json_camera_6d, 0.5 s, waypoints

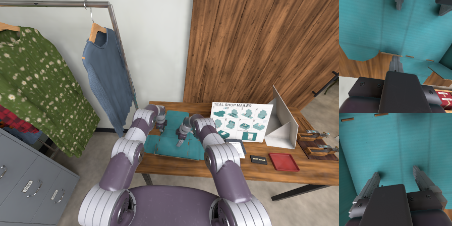R 68 203 1014, -26 63 73, 7 -74 67, 94. L -63 130 1016, 0 65 76, -14 75 -65, 0. Base. Camera 907, 0 -67 -74
{"right": {"position": [0.068, 0.203, 1.014], "rotation": [-0.965, -0.219, -0.147, 0.067, -0.742, 0.667], "gripper": 0.094}, "left": {"position": [-0.063, 0.130, 1.016], "rotation": [0.990, 0.102, -0.092, -0.138, 0.749, -0.648], "gripper": 0.000}, "base": [0.000, 0.000, 0.000]}

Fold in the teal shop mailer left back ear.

{"right": {"position": [0.066, 0.214, 1.024], "rotation": [-0.963, -0.222, -0.152, 0.068, -0.747, 0.661], "gripper": 0.094}, "left": {"position": [-0.033, 0.156, 1.039], "rotation": [0.990, 0.100, -0.096, -0.138, 0.748, -0.649], "gripper": 0.000}, "base": [0.000, 0.000, 0.000]}
